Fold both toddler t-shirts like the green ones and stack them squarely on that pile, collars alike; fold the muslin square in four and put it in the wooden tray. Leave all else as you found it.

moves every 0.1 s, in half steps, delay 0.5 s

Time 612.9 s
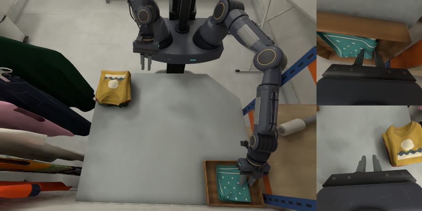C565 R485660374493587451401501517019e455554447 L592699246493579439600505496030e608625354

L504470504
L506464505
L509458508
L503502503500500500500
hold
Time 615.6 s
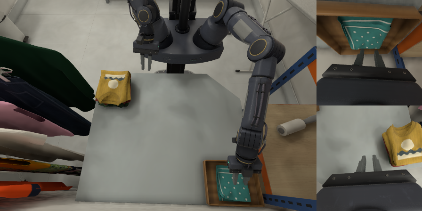C565 R485660374493587451401501517019e455554447 L580686247506579438599490496030e596612354

L460466517
L460464520
L461466524497500500500
L463464531
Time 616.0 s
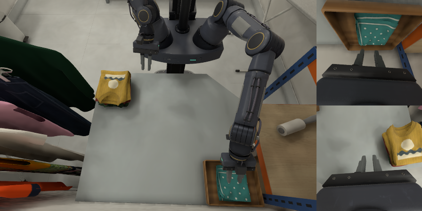C565 R485660374493587451401501517019e455554447 L572680249505578438599490496030e592607355

L463464540497500500500
L466464545497500500500
L467462551496500502500
L467462556497500500500
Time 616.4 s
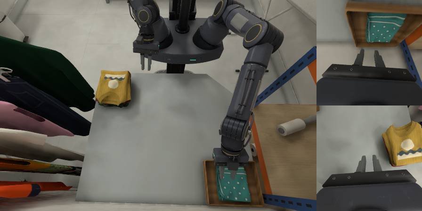C565 R485660374493587451401501517019e455554447 L563673253505578438599490496030e588601357

L470462559497500500500
L474466558497502500500
L477468555497502500500
L482474546497500500500
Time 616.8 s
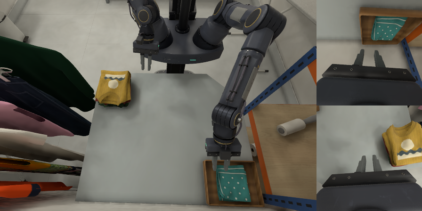C565 R485660374493587451401501517019e455554447 L555666261505577436599490496030e585591362

L483478539
L487484532
L492486523
L498492514
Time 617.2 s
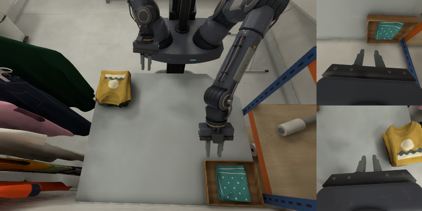C565 R485660374493587451401501517019e455554447 L549659273504575434599490495030e582579370

L500496506
hold
hold
R501496501500500500506 L500496508499500499504
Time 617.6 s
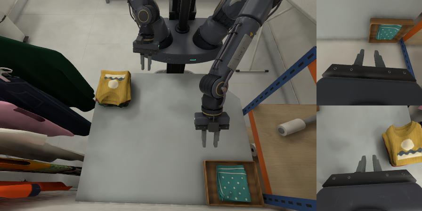C565 R485660374493587451401501517019e455554447 L546655281504574433599490496030e580572377

R503494503500500500517 L499494518499500499514
R504492501 L497492527
R506490503500500500531 L496490534500500500527
R507488501 L496488543
R507486501500500500517 L495486547500500500518
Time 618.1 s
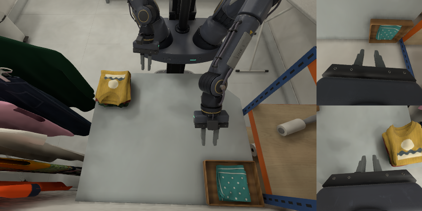C565 R485660374493587451401501517019e455554447 L546654281505575433599490496030e580572377

R507484501 L495488550
R507484501500500500515 L495488550500500500512
R507486501 L496488548
R506486500500500500516 L493488548501500501513
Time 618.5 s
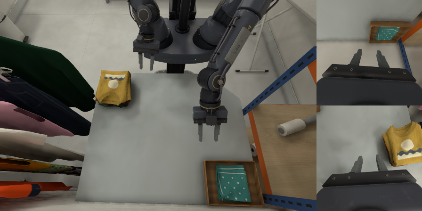C565 R485659374493587451401501517050e454555448 L545653287505574433599489496057e580568382

R506486500 L493488548
R507486501500500500512 L495486547500500500510
R506486503 L496488545
R504488501499500501505 L496490540500500500505
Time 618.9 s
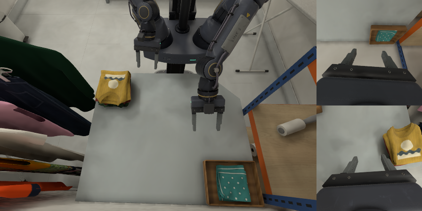C565 R486656374493587451401501517078e453555450 L544651296505574433599490496082e580564387

R504492501 L497492530
R504494501500500500500 L499494521
hold
L500498506
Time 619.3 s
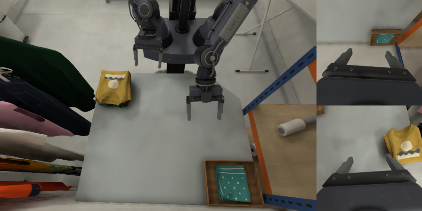C565 R488654374493587451401501517104e453556451 L542648305505574433599490496105e582560393

hold
hold
hold
hold
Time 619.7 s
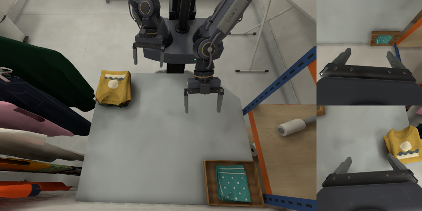C565 R488652374493587451401501517109e452556452 L542647312505574433599490496110e583557397

hold
R501498501
hold
hold
